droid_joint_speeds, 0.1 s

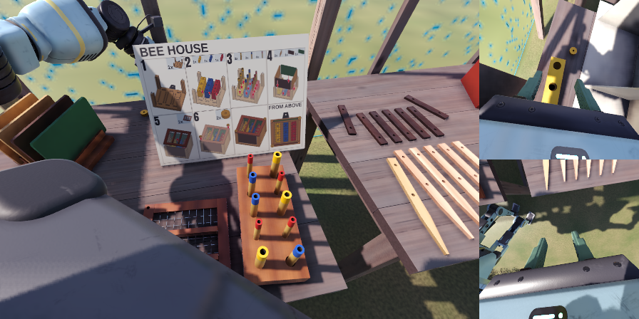R joints 152 65 -97 105 -70 108 -2, 440 -368 302, 0 0 -100, 70 -72 0, 48. L joints 125 60 -109 53 133 -62 114, 640 515 113, 41 -42 -81, -73 -69 -1, 64. Torso joints 384. Base. Head 29 52. Camera 189 36 480, 55 30 -78, 48 -88 0

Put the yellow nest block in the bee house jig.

[0.00, 0.00, 0.00, 0.00, 0.00, 0.00, 0.00, 0.56, -0.07, -0.01, 0.02, -0.03, 0.02, 0.03, -0.04, 0.42, 0.000, 0.000, 0.000, 0.00, 0.00, 0.00]
